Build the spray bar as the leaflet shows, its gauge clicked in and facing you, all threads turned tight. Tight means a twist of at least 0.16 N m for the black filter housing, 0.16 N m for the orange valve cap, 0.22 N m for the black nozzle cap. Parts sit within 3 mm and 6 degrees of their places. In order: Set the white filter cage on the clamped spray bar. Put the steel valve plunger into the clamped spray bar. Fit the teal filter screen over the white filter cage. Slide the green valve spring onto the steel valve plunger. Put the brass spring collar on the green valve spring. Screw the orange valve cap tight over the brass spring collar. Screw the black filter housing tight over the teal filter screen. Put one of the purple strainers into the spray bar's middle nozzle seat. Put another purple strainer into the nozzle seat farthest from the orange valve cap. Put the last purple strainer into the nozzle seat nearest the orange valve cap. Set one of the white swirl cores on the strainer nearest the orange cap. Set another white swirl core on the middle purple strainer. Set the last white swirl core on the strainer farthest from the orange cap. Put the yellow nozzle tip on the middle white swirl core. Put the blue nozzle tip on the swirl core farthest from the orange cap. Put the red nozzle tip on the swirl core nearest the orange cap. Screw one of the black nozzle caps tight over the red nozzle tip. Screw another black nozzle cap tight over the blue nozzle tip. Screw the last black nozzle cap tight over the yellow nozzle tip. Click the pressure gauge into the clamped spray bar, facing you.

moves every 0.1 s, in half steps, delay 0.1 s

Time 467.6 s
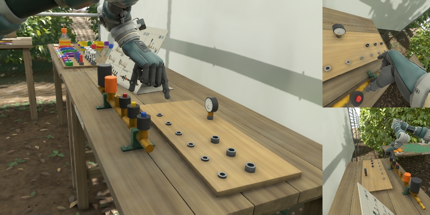C521 R493557436500600499588500453063t515495624i515602625m506543575r490541566l478540559e481486369

R552498532500464500500t500512500i500487500
R568496542500464500500t500510500i500489500
R577494550502464501500t500511500i500488500
R582494554503464499500t500514500i500487500
R585494553501462498500i500488500e504510517
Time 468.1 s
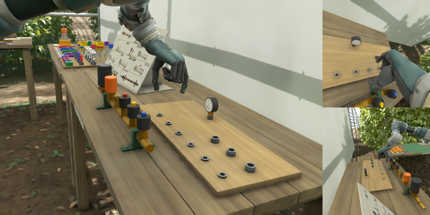C521 R510556447499600500599501483032t515515625i515581625m506543575r490541566l478540559e482489370

R585496553501462498500t500503500i500496500e506514524
R587498554503464499500t501515497i502484497m500500497r500500498l501500498e507516528
R586504555503464499500t500501500i500497500m500501500r500499500l501499500e508524535
R585510553501462498500t500508499i500491499m500501500r500500499
R577520550501462498500t499495501i499505501m500500501r500500501l500500501
